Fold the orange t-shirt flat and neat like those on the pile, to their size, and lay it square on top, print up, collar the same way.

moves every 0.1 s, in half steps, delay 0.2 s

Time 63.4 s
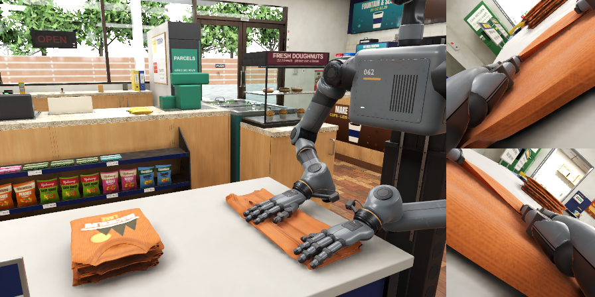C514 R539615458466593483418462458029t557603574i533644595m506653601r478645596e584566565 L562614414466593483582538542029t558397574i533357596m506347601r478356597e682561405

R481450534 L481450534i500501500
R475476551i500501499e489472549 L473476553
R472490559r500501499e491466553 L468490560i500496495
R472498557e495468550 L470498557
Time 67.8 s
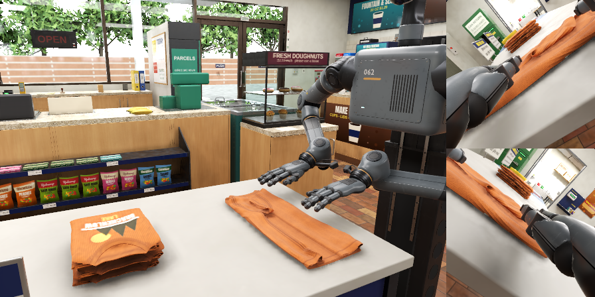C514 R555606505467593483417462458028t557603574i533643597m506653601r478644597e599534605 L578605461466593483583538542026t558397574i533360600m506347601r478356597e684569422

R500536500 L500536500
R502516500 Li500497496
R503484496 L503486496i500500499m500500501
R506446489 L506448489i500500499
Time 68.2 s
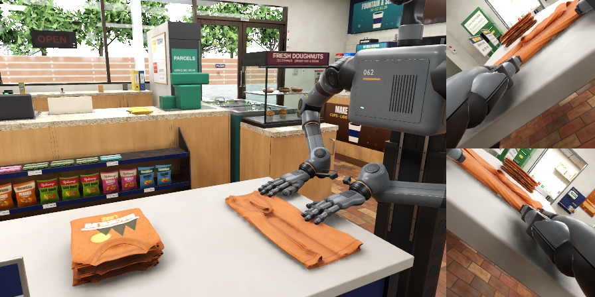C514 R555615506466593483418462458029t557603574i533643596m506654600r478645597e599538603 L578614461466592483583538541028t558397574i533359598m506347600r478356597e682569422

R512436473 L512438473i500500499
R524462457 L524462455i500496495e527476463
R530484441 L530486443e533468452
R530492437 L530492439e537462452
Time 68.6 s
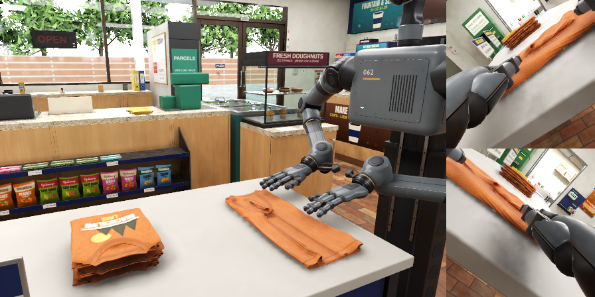C514 R557607503467593483417463458028t557603574i533643597m506653601r478644597e600537604 L579606459467593483583537541026t558397574i533361601m506347601r478356597e685567420

R525508451 L522508453i500497496
R514536474 L514536474i500501500
R505552491e498522482 L505552491
R500550498e494514487 L500550498i500501500
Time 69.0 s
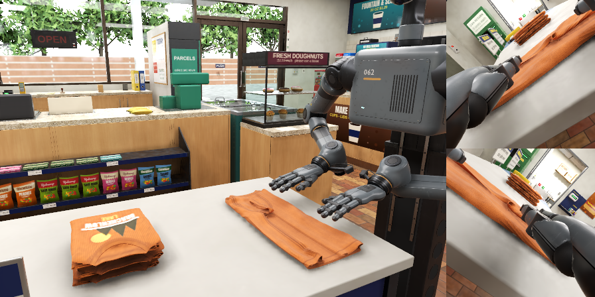C514 R563606491467593483417463458028t557603574i533643597m506653601r478644597e604548597 L585605447467593483583537542027t558397574i533359599m506347601r478356597e692560410

R500534500e497508492 L500534500i501495494
R502516500 L502516500
R503486496 L503488496i500500499
R505448491 L504448488i500500498
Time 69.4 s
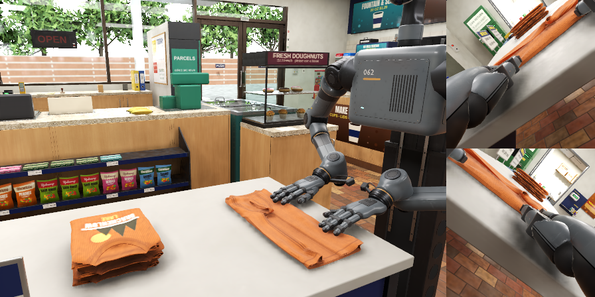C514 R564615490466593483418462458029t557603574i533643596m506653601r478644597e604552593 L586614446466592483583538541027t558397574i533360600m506347601r478356597e692560411

R511436475 L512438473i500500499m500501501e520472474
R524460457 L524462457i500496495e525458463
R530484443 L530486443e530450458
R530494439 L530494439e530446460
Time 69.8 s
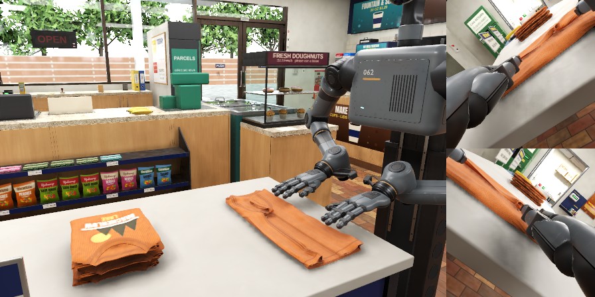C514 R566606486467593483417463458028t557603574i533643597m506653601r478644597e606554591 L588605442466593483583538541026t558397574i533361601m506347602r478356597e696555406

R523508451 L525508451i500501500e522458471
R514534474 L514534474i500497496e507486491
R505550493 L505550491i500501500e497506504
R500550500 L500550500i501496494e493514509
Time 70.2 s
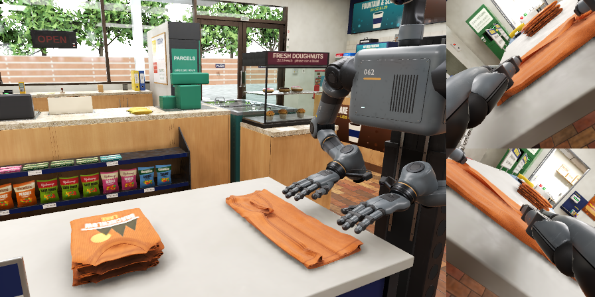C514 R571606475467593483417463458028t557603574i533643597m506653601r478644597e609561583 L593605431467593483583537542026t558397574i533360601m506347602r478356597e701547400

R500536500 L500536500
R500516500
R494486499 L494488497i500500499
R482448500 L481450493i500500499
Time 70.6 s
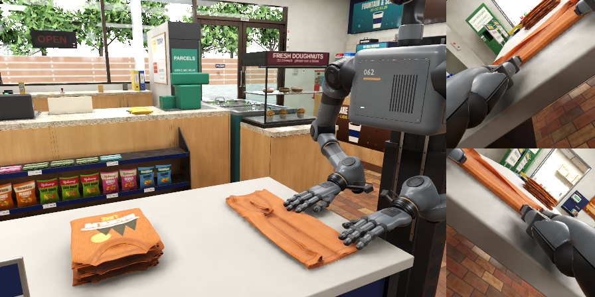C514 R572615474466592483418462458029t557603574i533643596m506654600r478645596e608562581 L593614430466592483583538541028t558397574i533358598m506346600r478356597e700549401

R458438498e481494508 L453438488i500500499
R428462498e464498501 L422460480i500496495e449524489
R408484496e454500494 L397484472e426538492
R402492495e453500492 L389492469i500496495e418538495
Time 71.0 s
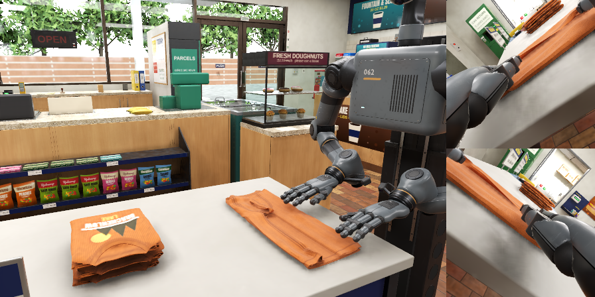C514 R567607474467593483418463458028t557603574i533643597m506653601r478644597e607562582 L589606429466593483583538541026t558397574i533361601m506347601r478356597e698548399

R422506496e463500491 L412506476e432528499
R458534498e481502489 L455534488i500501500e461520507
R488550500e495504491 L486550496e484514512
R500548500 L500548500i500501500e494512511
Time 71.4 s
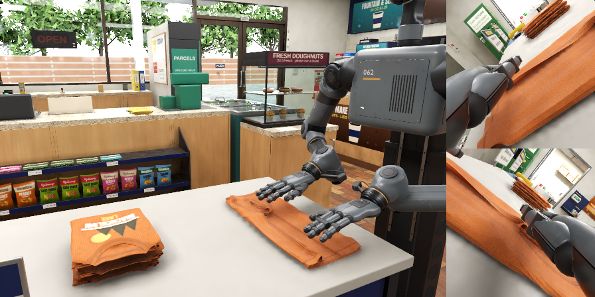C514 R548606473467593483417463458028t557603574i533643597m506653601r478644597e597562580 L567605423467593483583537542027t558397574i533360600m506347602r478356597e682556398

R500534500 L500536500i501495494
R500516500
R500484500 L503486496i500500499
R502438498r500498502 L503438494i500500498r500500501
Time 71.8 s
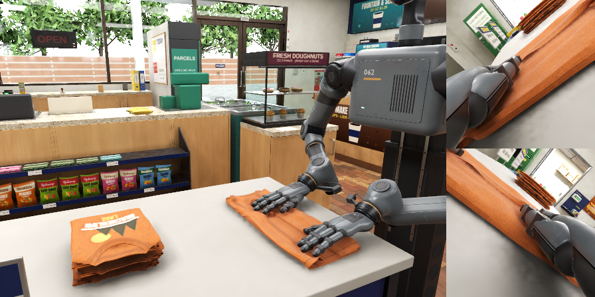C514 R546615473466593483418462458029t557603574i533643596m506653600r478645596e597563579 L565613423466592483583538541027t558397574i533360600m506347602r478356597e680558401

R503426496 L503428494i500500499e505480478
R502458498 L502458498i500496495
hold
hold
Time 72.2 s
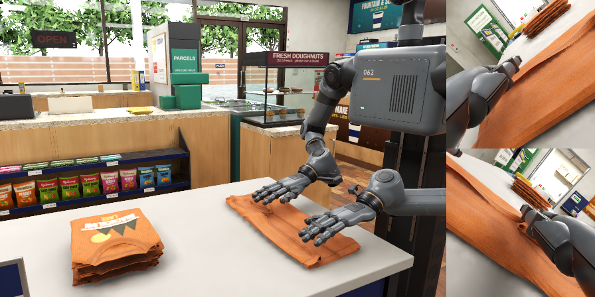C514 R547605472467593483417463458028t557603574i533643597m506653601r478644597e597562580 L566604422466593483583538541026t558397574i533361601m506347601r478356597e681556398

hold
Li500501500
R502496498500498500500 L498496498500502500500
R506474483503488496500 L485476478503510494500i500497496
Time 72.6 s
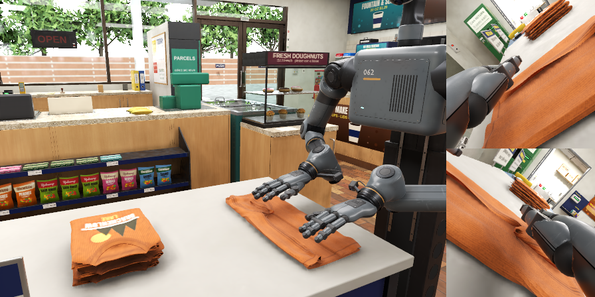C514 R546604472467593483417463458028t557603574i533643597m506653601r478644597e597562580 L566603422467593483583537542027t558397574i533360600m506347602r478356597e681556397

R511452465505480491500e461498489 L470454456506520489500
R512442457508476487500 L463442445506526487500
R514444455510472489500 L465442447504528488500
R520456458509468491500 L474456464503530490500
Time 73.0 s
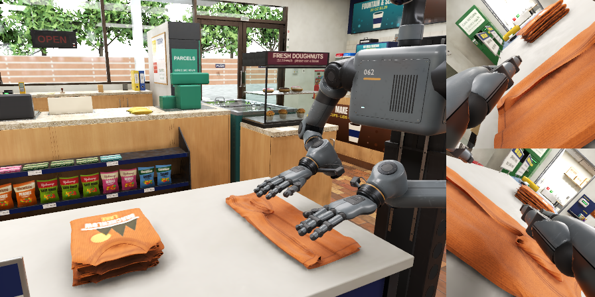C514 R548599469471594482420466451028t557603574i533643597m506653601r478644597e593562579 L563598417469594487587533536026t558397574i533361601m506347602r478356597e679551392

R523470463507468493500 L485472480501532492500i500501500
R523478463507466495500 L488482486501532492500i500497496
R523480461507466495500 L488484486501532492500
R524482459507466495500 L486484484501532492500
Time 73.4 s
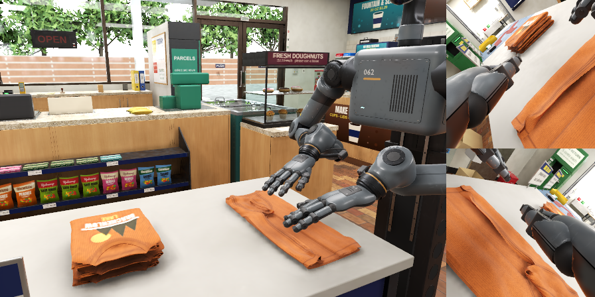C514 R553589459482597484433476430028t557603574i533643597m506653601r478644597e580561573 L557588409476597496596525512026t558397574i533362602m506347602r478356597e674533378

R522482458507466495500 L488484484501532492500
R521480460507466493500 L488482486501532494500
R523480463507466493500 L488482486501532494500i500501500
R523480461507466495500 L488482486501532492500i500498497
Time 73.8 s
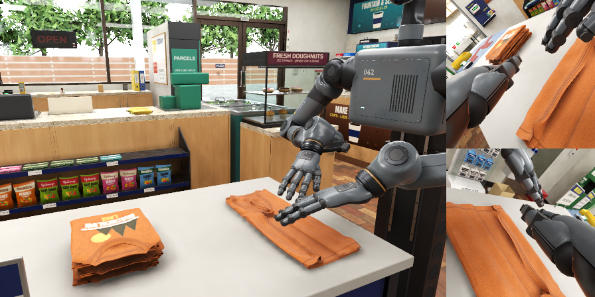C514 R557586451489598486450482415028t557603574i533643597m506653601r478644597e572559568 L555586407481598500598519491027t558397574i533360600m506347602r478356597e670523374

R521482462507468495500 L488484486501528492500i500501500e457426486
R513488478504480497500 L491490491501516496500i501496495
R505496493 L498496498500506498500
hold
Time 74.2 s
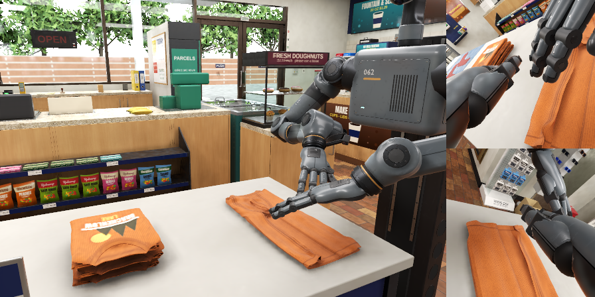C514 R562582443496599490472489404028t557603574i533643597m506653601r478644597e561556559 L552582404486599504594515469026t558397574i533362602m506347602r478356597e662508370

L502498500
hold
hold
hold
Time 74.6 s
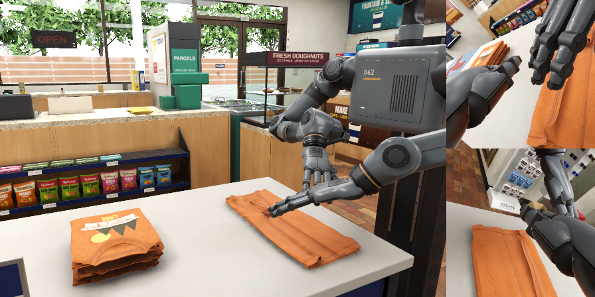C514 R563581442497599490475490404028t557603574i533643597m506653601r478644597e560555558 L552581404487599505593514466026t558397574i533361601m506347602r478356597e661506370

hold
hold
hold
hold
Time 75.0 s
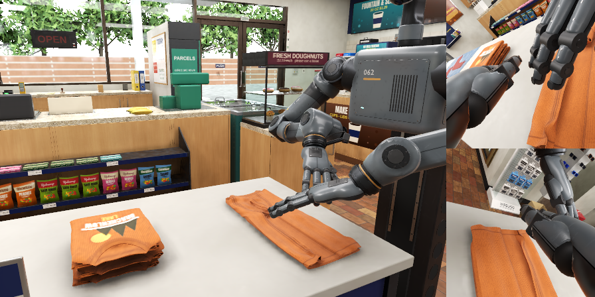C514 R563581442497599490475490404028t557603574i533643597m506653601r478644597e560555558 L552581403487599505593514466026t558397574i533360601m506347602r478356597e661506370

Rt504498501i500498502
Rt519481511i499491510m500494506r500498502
R500500500t522453530i498483516m500479516r501490510
Rt500425544i496469522m500472518r502482515
Rt457410540i497476516m500465516r503476517
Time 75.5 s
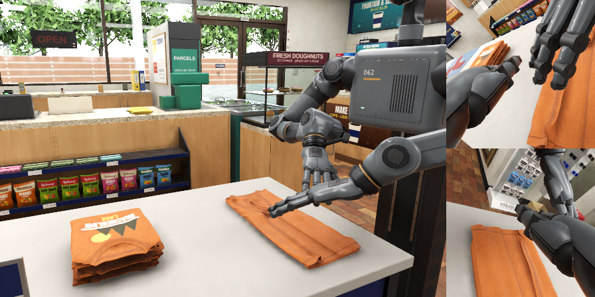C514 R563581442497599490475490404033t569594579i533638602m506649605r478642598e560555558 L552581403487599505593514466026t558397574i533360601m506347602r478356597e661506370

Rt441427521i498484509m500474509r503475514
Rt453458504i499492504m500484504r502481509
Rt478481496
Rt492493497
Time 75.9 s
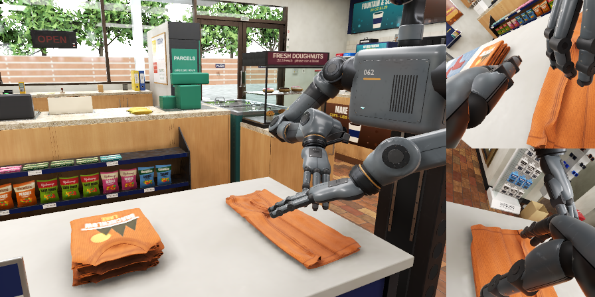C514 R563581442497599490475490404096t525494624i529609622m506609625r482611620e560555558 L552581403487599505593514466026t558397574i533360601m506347602r478356597e661506370

Lt503502501i500498497
Rt498498500 Lt518518511i499506506m500506506r500502502
Lt521546529i498519516m500518515r501511510
Lt500575543i497525518m500532518r502522517
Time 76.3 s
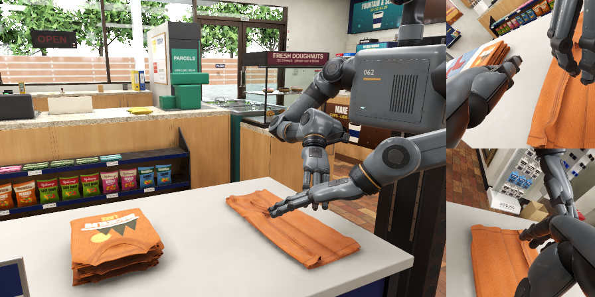C514 R563581442497599490475490404096t518487622i529607623m506607625r482607621e560555558 L552581403487599505593514466029t564401576i533362603m506348603r478356598e661506370

Lt458590540i497524514m500534515r503526518
Lt444572522i498516508m500525509r502519511
Lt456539506m500515504r502516507
Lt480521496r501510504
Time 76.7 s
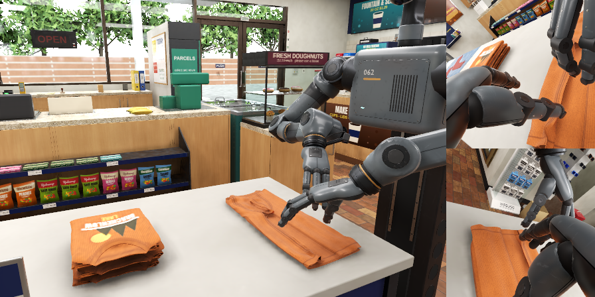C514 R563581442497599490475490404096t517487622i529607623m506607625r482607621e560555558 L552581403487599505593514466080t553482623i530389621m506383622r481380616e661506370

Lt489509497m500503500
hold
Lr500501500
hold
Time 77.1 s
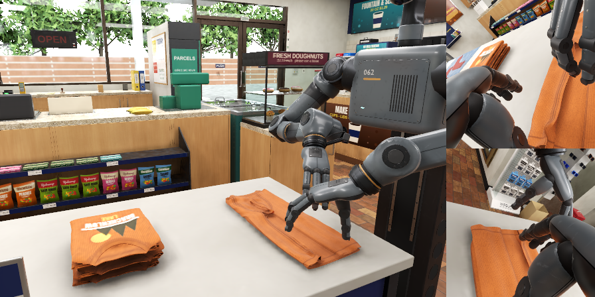C514 R563581442497599490475490404096t517487622i529607623m506607625r482607621e560555558 L552581403487599505593514466096t520512622i529394623m506393625r482392621e661506370

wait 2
R500500498500498500500t500503501i500496501m500496500r500497500 L500500500500502500500t500497501i500504501m500504500r500502500
R508502487502488500500r500496500 L498504500500512500500i500503501r500503500
R514506474504478501500t500506502i500498501m500498500r500498500 L496506497498522498500t500495502i499506501m500502500
R516506468506474501500t500505502i500498501r500496500 L495506495498528498500t500495501i500503501r500505500
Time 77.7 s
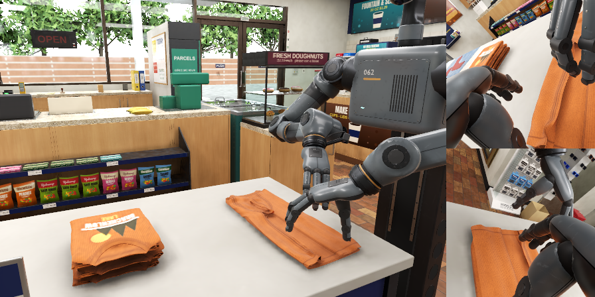C514 R564582441497600491478490403096t517489622i529603624m506604625r482604621e559555556 L552582403487599505592514463096t517511623i529396624m506396625r482395621e660504370

R516506468506472501500t500510502i500494501m500499500r501493500e469480460 L495506495498528498500t500491502i500505501m500502500r501507500
R516506468506472501500t500503500i500496500m500498500r500499500 L494506497498528498500t500499500r500501500
R516506468506472499500t499503500i500496500m500492500r500496500 L496504497498530498500t500498500i500504500m500508500r500504500
R518506468506472499500t499502499i500497499m500490500r500496500 L496504499500530498500i500503499m500505500r500504500
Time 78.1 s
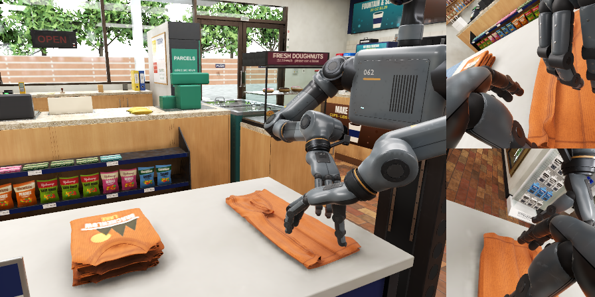C514 R566583435498600494496494400088t517497624i528599625m506604625r483599621e555552550 L551583402490599506584512447089t517504624i528401625m506397624r483401621e655500370

R519506466506474501500i500496500m500494500r501493500 L496506497500528498500t500496500i500503499m500507500r501507500
R519506466506474501500t500503500i500496500m500495500 L494506497498528498500t500493500i500504500m500505500
R518506468506472501500t500504500i500495500m500495500r500496500 L494506497498530500500i499506500m500507500r500505500
R516504468506472501500t500505500m500495500r500496500 L496506497498530500500t499494499i499506500m500505500r500504500e471514506
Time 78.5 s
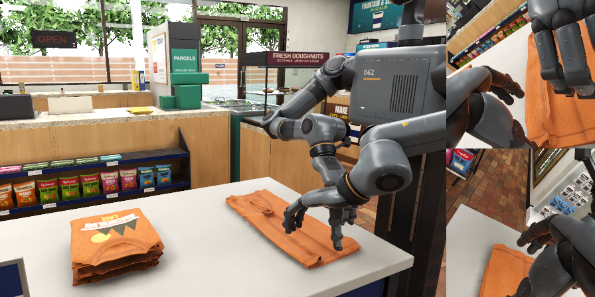C514 R571585427498600500519500402078t517500624i528594625m506595625r483594621e549548538 L550585402493599507569510428078t517500625i528406625m506406624r483407621e649505370

R516504468506474501500t500506500i499494500m500495500r501493500 L496506497500528498500t499492499i500505500m500505500r500505500
R518506468506474501500i500495500m500495500r500495500 L494504497500528498500t500497500i499505500m500505500r500505500
R518508470504474499500t500504500i500495500m500495500r500495500 L496508497498526498500t500497500i499505500m500505500r500505500
R511510479502484500500t500504500i500495500m500495500r500495500 L498512500498516498500t500496500i500505500m500505500r500505500
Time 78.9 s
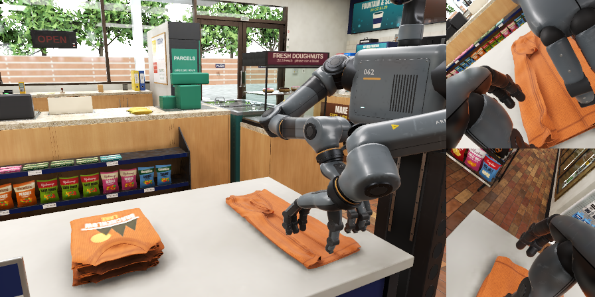C514 R574586421497600504537505407067t517505624i527588625m506589625r484588621e547544529 L549586401495600508553510416064t517493624i527412625m506411624r484411621e645508372

R503514490t500506500i500495500m500495500r500495500 L498514500t500496500i500505500m500505500r500505500
R503518496500500500500t500504500i500495500m500495500r500495500 L500514502t500496500i500505500m500505500r500505500
R502518498t500506500i500495500m500495500r500495500 L500514500t500496500i500505500m500505500r500505500
R503518496t500504500i500495500m500495500r500495500 L500516500t500496500i500505500m500505500r500505500
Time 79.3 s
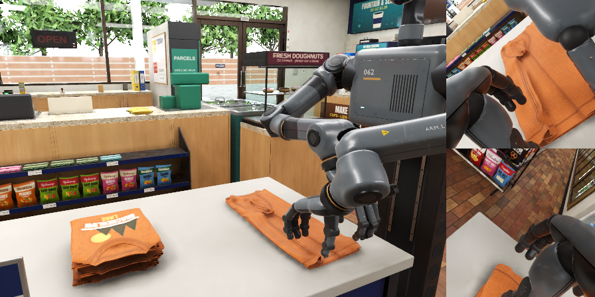C514 R576589417497600506545507411056t517510624i527582625m506583625r484582621e548543522 L548588401497600508545509411055t517489624i527419625m506418625r484418621e640511373

R503518496t500504500i500495500m500495500r500495500 L500514500t500496500m500505500r500505500
Rt500504500 L500508500t500496500
R500502500t500501500i500499500m500499500 Lt500499500m500501500
Rt500508499i500495499m500497499 Lt500494499i500505499m500502499
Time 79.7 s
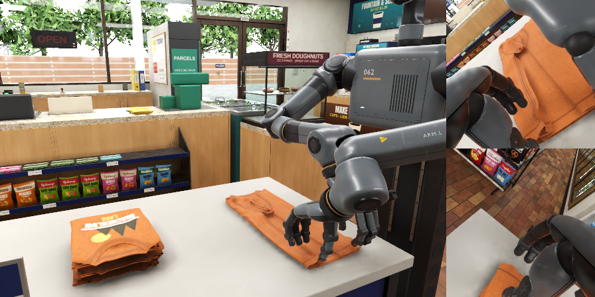C514 R576593416497600506545507411045t517515624i526576625m506576625r485576621e549544521 L548591401497600508545509411044t517485624i526424625m506424625r485424621e640513374

Rt500501500i500499500m500499500 Lt500498500i500501500m500501500
R500502500t500503500i500498500m500499500 L500502500t500496500i500502500m500501500
R500510500t500498500i500502500m500501500 L502510498t500501500i500498500m500499500
R500518498t500499500 L503518496
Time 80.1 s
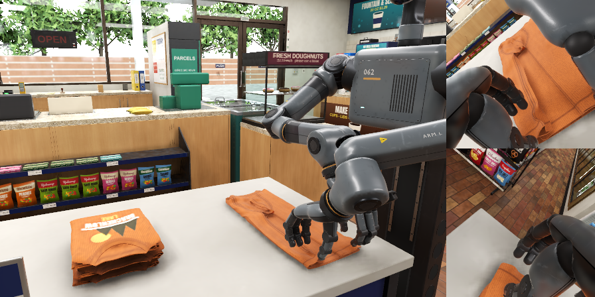C514 R576593416497600506545507411038t517520623i526573624m506574624r485575621e549544522 L548591401496600508545509411038t517481623i526427624m506425624r485425621e640513374

R498520498 L501520496t500501500
R498520498 L501520496
R500518500 L500518498
R500516500 L500514500
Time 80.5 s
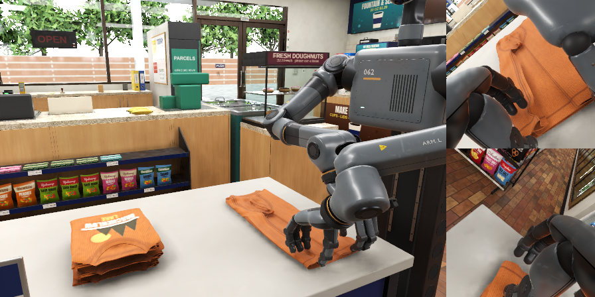C514 R576596416497600506545507411040t517519624i526575624m506575624r485575621e550545521 L549595400497600508545509411040t517482623i526425624m506425624r485425621e639515374

R500512500 L500512500
R500512500 L500512500
hold
L502506500
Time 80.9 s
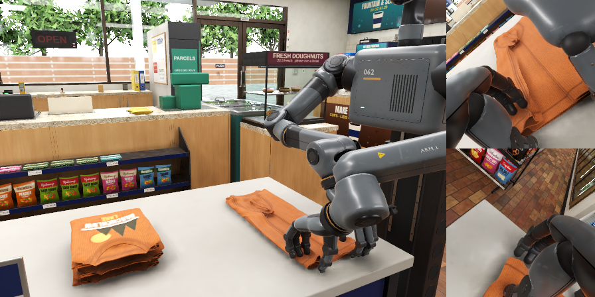C514 R576599416497600506545507411040t517519624i526575624m506575624r485575621e551546521 L548598400496600508545509411040t517481623i526425624m506425624r485425621e639517375

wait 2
Rt500501500r500496500 Lt500499500i500499500r500504500
Rt501506499i500498500m500499500r500495500 Lt500494499i500502500m500501500r500505500
R498504502t501516497i499493499m500496499 Lt501484497i499508499m500504499
Rt502520496i499490499m500495499 L500506500500500500500t501480496i499510499m500505499
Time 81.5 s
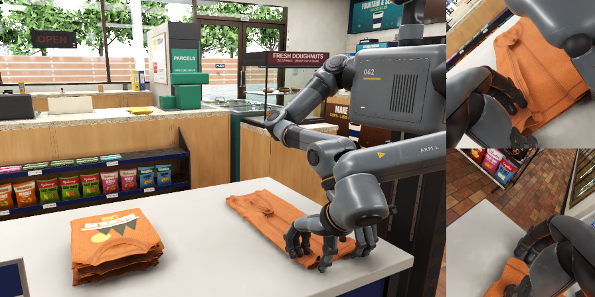C514 R576600416497600506546507411040t516519623i526575624m506575624r485575621e551546521 L549598400496600507545508411040t517481623i526425624m506425624r485425621e638517375

Rt503527492i499485497m500492498r500498500 Lt502474493i499515497m500508499r500502500
R500502502t503526490i499484496m500490498r500496500 Lt503476491i499516496m500509498r500503500
Rt502518493m500491498r500495500 Lt502483493m500509498r500505500
Rt501509497m500493499r501494500 Lt501491497i499509498m500507499r501506500
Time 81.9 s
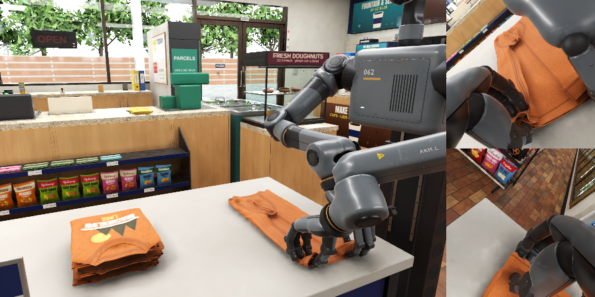C514 R576600416497600506545507411006t519542618i525562622m506568623r485570621e551546522 L548599400496600507545508411006t518458618i525437622m506431623r485430621e638517375

R500500500498500500500t501507498i499492498r501494500 Lt501494498i499508498m500505500r501506500
R498500502t501505499m500495500 L500502500t501494498r500505500
Rt500505499i499492498r500496500 L500502500498500500500t500495499i499508498m500504500r500504500
Rt501506498i499491498m500495499 Lt500494498i499509498
